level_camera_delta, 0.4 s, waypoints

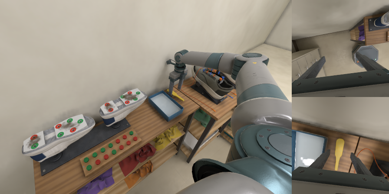R 210 612 707, -1 100 -1, 77 1 64, 85. L -650 358 -65, 0 100 0, 83 0 55, 128. Base. Head -33 44. Camera 653, 0 69 72, 100 0 0

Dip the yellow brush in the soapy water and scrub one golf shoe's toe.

R493520505501500500500 L501500499 B500500500
